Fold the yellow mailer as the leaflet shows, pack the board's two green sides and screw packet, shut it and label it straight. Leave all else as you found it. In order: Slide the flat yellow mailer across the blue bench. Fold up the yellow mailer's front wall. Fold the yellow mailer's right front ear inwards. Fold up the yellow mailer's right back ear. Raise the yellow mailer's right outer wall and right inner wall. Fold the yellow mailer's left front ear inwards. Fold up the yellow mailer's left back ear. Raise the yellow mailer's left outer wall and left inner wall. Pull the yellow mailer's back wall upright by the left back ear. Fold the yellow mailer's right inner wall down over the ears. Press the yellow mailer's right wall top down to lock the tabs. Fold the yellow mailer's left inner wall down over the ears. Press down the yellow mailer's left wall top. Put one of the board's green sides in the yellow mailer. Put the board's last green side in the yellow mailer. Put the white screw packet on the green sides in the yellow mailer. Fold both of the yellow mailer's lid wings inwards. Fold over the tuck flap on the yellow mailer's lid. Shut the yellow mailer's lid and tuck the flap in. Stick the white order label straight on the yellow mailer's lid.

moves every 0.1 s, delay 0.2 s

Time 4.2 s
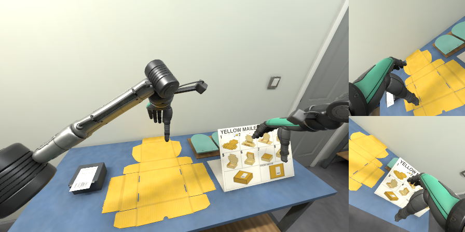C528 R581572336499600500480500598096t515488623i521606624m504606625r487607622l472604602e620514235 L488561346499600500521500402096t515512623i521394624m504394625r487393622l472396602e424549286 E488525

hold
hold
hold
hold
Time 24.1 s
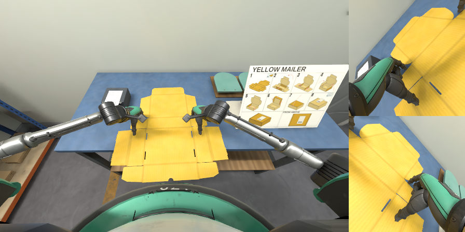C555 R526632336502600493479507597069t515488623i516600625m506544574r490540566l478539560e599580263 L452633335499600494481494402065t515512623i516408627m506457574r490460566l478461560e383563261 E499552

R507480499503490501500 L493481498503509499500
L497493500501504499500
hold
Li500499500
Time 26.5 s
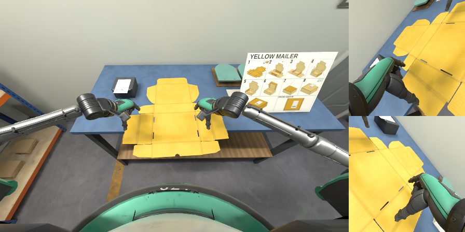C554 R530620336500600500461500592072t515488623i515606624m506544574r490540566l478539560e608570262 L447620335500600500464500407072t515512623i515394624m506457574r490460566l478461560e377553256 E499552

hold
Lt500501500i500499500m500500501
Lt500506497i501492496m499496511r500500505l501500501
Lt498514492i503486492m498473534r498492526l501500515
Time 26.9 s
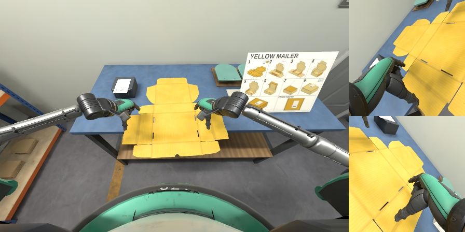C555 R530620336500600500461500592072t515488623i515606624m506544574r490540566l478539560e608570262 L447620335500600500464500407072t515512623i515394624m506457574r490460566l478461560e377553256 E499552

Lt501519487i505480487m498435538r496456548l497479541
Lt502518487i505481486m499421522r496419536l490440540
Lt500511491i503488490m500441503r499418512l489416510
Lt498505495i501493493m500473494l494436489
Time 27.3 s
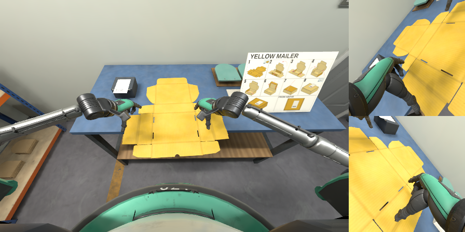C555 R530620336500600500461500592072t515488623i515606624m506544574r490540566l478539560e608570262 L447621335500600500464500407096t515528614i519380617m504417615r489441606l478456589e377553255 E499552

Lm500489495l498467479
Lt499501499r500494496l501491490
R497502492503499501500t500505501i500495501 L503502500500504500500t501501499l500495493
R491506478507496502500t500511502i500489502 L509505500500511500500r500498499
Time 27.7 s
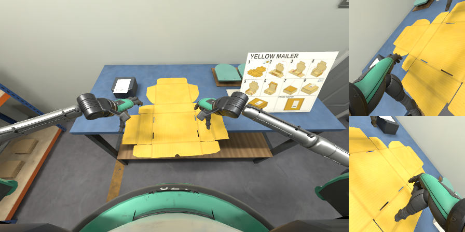C555 R530620336500600500461500592072t515488623i515606624m506544574r490540566l478539560e608570262 L447620335500600500464500407096t514536607i521370607m504372610r487372606l469379588e377553256 E499552

R485509463512493502500t500512501i500489501 L514508500500516500500
R482511454514491503500t500512499i500488496 L516509500501518500500
R480512450515491504500t500510494i500489491 L518509501501519499500
R479513449516491504500t500511487i500487484 L518509502500519499500
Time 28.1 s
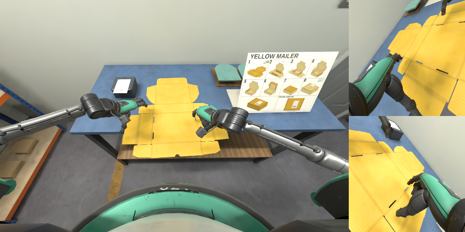C555 R527622328498600509457491590058t515497625i516596626m506544574r490540566l478539560e610571256 L450623334500600500452500412096t515536606i521370607m504370608r487369604l470377586e378554257 E499552

R480514451516491504500t500511484i500490486 L518509504500519500500
R480516454515491504500t500505491i500496493 L518509504501519500500
R482519464512493503500t500505493i500498497e493510471 L519509504501519500500
R484524478507496501500t500505499i500497500m500500499r500500499l500501499 L520510504500519500500
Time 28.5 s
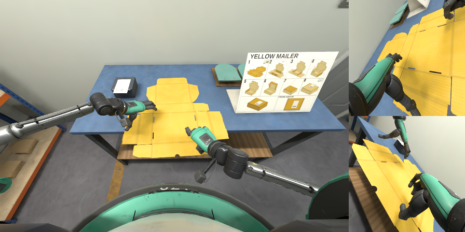C555 R518627308490595530446470579035t516512614i516579611m506544574r490540566l478539560e613572240 L458627336501600500430500429096t515537606i521370607m504370608r487369604l470377586e381557262 E499552

R486526491503498500500t500501498i500499499m500500501r500501500 L521510505500519500500
R488527498501499500500t500503499i500498499m500500499r500501500 L521510506500519500500
R491522504t500500498i500501499m500500501r500500501l501500501 L522510506501519500500
R494513512 L524509507501519500500
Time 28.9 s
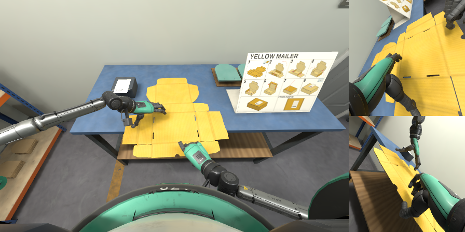C555 R510638298485591540442460571028t516517608i516576608m506544574r490540566l478539559e608578231 L467631338501600500412500453096t515537606i521370607m504370608r487369604l470377586e387561270 E499552

R497501516 L525509506501519500500
R499491515 L525509507500519500500
R500484512 L521512506500515500500
R500478511 L513514504500509500500e517506510
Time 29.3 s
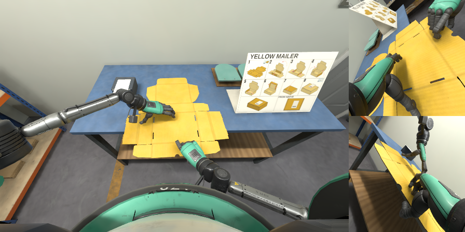C555 R508642302485591540442460570028t516517606i516577608m506544575r490540566l479539560e604583232 L477635340501600500402501479096t515537606i521370607m504370608r487369604l470377586e396565278 E499552

R499477511498497499500t500499500 L505516500e509504504
R497480512494491498500 L501516500
R496483515491487496500 L499516499500500500500
R495487517490485495500 L499515498
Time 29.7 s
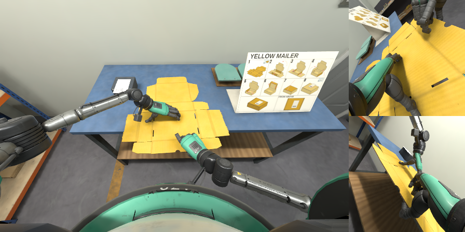C555 R508635306485591538441461570029t516517607i516577608m506544575r490540566l479539560e606581237 L482639342501600500400501490096t516537605i521370607m504369607r487369604l470377586e404568283 E499552

R495489518489485495500t499502499 Lt499498502i501501500m500501502
R495491518489484495500t499503499 Lm500502503
R495494519490483496500
R495497520491482497500t498503498 Lt498498503
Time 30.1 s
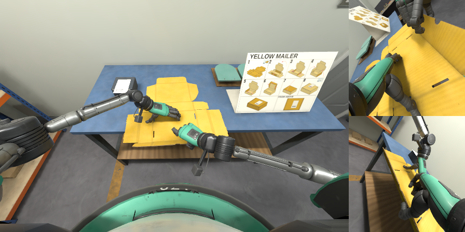C554 R506630312485597521424475560031t517515608i516577608m506544575r490540566l479539560e609573254 L482641343501600501401501490096t516538605i521370607m504368606r487369604l470377586e405569283 E499552

R496500521492482498500t497503498 Lm500503504
R496504522492482499500t497503499 Lt499497503
R497508521493482500500
R497511520493481500500t497502499 Lt498497503m501504504
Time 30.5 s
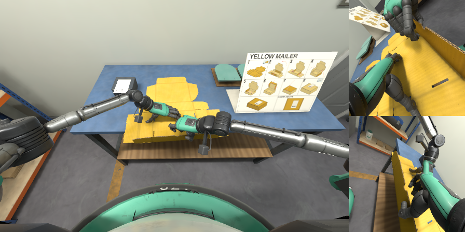C554 R505629318486599506411485542028t518517606i516577608m506544575r490540566l479539560e607565270 L482641343501600501401501490096t515537605i521371607m504368607r487369604l470377586e405569283 E499552

R498510515495485500500t496501499e485497520
Rm500500499e491499511 Lt498497504
R499505504t492501500 Lm501505504
Ri500499499 Lt498496504
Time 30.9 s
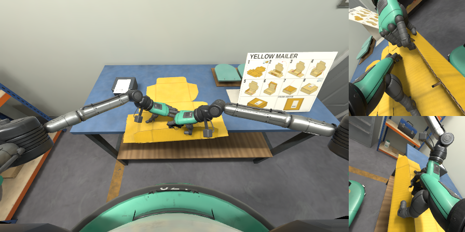C554 R504631324487599495403488523028t521518606i516578608m506544575r490540566l479539560e602561281 L482641343502600501401502490096t515537605i521371607m504368607r487369604l470377586e405569283 E499552

Rt491501499i500498499m500499500
R500499500499494501500t490501499 Lm501506504
R501490493496487502500t489501499
R504480484494483506500t489501499 Lt498496504
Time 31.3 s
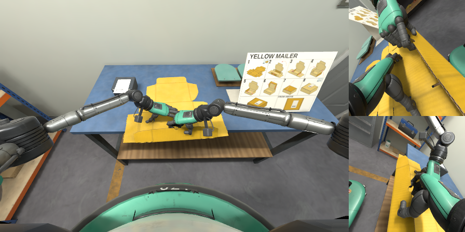C554 R504631324487599494403489523028t520518606i516578608m506544574r490540566l479539560e601560282 L482641343501600501401502490096t515537606i521371607m504368607r487369604l470377586e405569283 E499552

R509473476495482510500t489501499 Lm502507504
R516473469498485514500 L498512496m504507505
R524480462500488517500t493501499i501499499 Lt495495504
R535493463501492519500t503503500i500498499m500500499r500500499l500500499 Lm504507505
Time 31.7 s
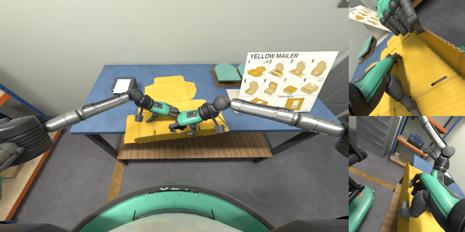C555 R506625317482597485402483508029t518517607i515579609m506543574r490540566l479539560e604559279 L482640343501600501401502489096t517537605i521371607m501368607r487369604l470377586e405568283 E499552

R542503466501496521500t507499501i500501500m500501500 Lm505508504
R544509475502499521500i500500499
R542512489504503520500i500501500m500500501 Lm506508505
R539513501505505519500
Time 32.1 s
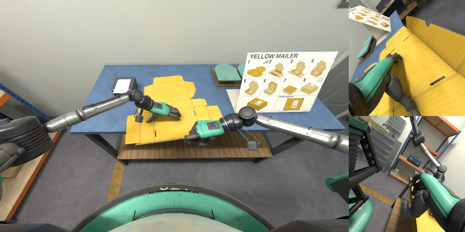C554 R520620300456589485411455497026t515519606i516577607m506543574r490540566l479539559e616557261 L482641343502600501401502489096t515537606i521371607m502369608r487369604l470377586e405569283 E499552

R538513509506506518500l500500501
R530512519505505515500r500500501 Lm505508505
R518509530503504509500e488524502
R505506537501502504500e483530507 Lm504508505
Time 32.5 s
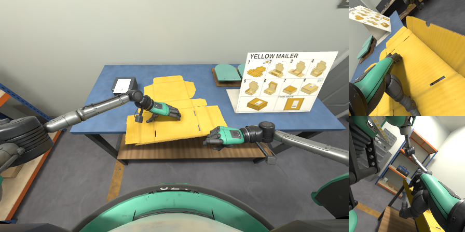C554 R533624300436576494424436497028t516517607i516577607m506543574r490540566l479539559e619557250 L482641343502600501401502489096t515537606i521371607m504369608r487369604l470377586e405569283 E499552

R499504539e480530511
R492502538e478528515 Lm502508505
R487500537e476525517
R479500532 Lm500508505
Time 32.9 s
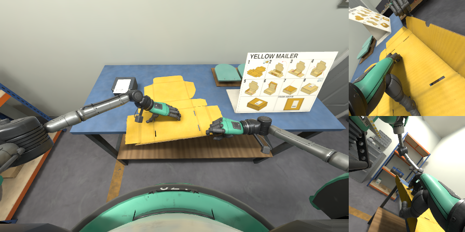C554 R537626316429570498430429498028t516517607i516577607m506543575r490540566l479539560e613568253 L482641343502600501401502489096t515537605i521371607m506369608r487369604l470377586e405569283 E499552

R472501527
R466501518 Lm499509505
R463500509r500500499
R463500501 Lm498509505
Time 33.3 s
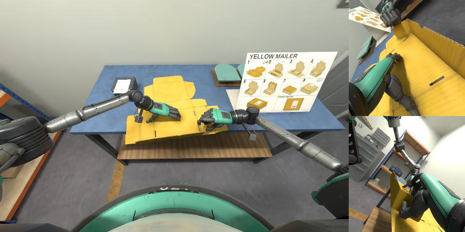C554 R529626326429571498429429498029t517517607i516577607m506543575r490540567l479539560e604576260 L482641343502600501401502489096t514537605i521371607m507369608r487369604l470377586e405569283 E499552

R466500493
R472501487e500503496
R479501484t500500499 Lm498509505
R488500488
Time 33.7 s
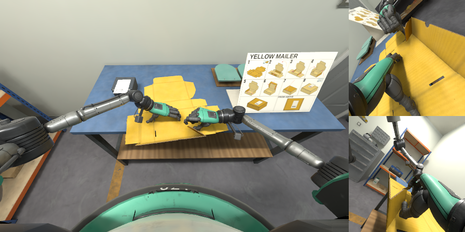C554 R515626327429571498429429498028t516517607i516577607m506543575r490540566l479539560e599580263 L483641343502600501401502490096t514537605i521371607m506369608r487369604l470377586e405569283 E499552

R497500496 Lt499495504
R513501508 Lm498509505
R530501520t500499500
R544501520 Lm497509505
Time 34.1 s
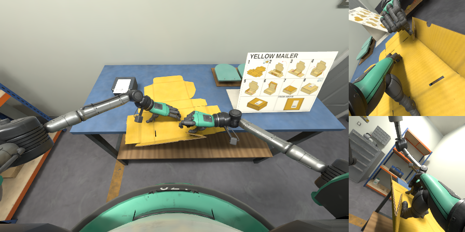C554 R510626322429571498429429498028t516518606i516577607m506543575r490540566l479539560e600580261 L482641343502600501400502490096t514537605i521371607m505369608r487369604l470377586e405569283 E499552

R551500511500501499500e514487498
R546497509499503494500
R533493518499506488500
R521491528499509484500 Lt500495505
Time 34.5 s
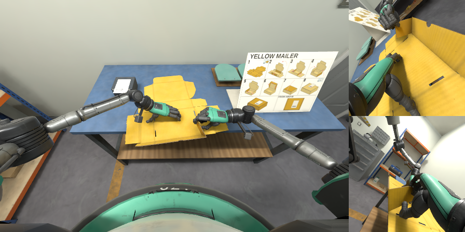C554 R528626328430572499428430499028t516517607i516577607m506543575r490540566l479539560e602577261 L483641342502600501400502491096t514537605i521371607m505370608r487369604l470377585e405569283 E499552

R516492533498510482500
R514497537498510482500
R512505543498510483500
R509513548497510483500e486494530
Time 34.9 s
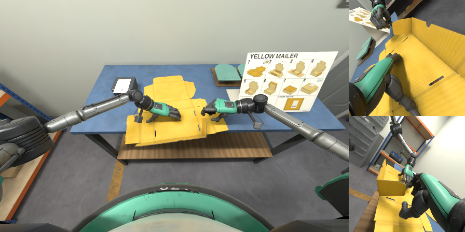C554 R538623339448585505415448509028t516517607i516577607m506543575r490540566l479539560e608570263 L483641342502600501400502491096t515537606i521371607m504370608r487369604l470377585e405569283 E499552

R508518552496510483500e478495537
R507520552496510483500e472496538 Lt500495504
R506520548497508485500e469496535 Lm497508505
R504515535498506489500
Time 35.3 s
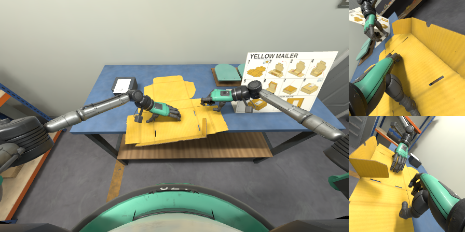C554 R543629358471595506408470524028t516517607i516577607m506543575r490540566l479539560e603567275 L482641342502600501400502491096t515537606i521371607m504370608r487369604l470377585e405569283 E499552

R502508517
R501503505500501498500
hold
hold
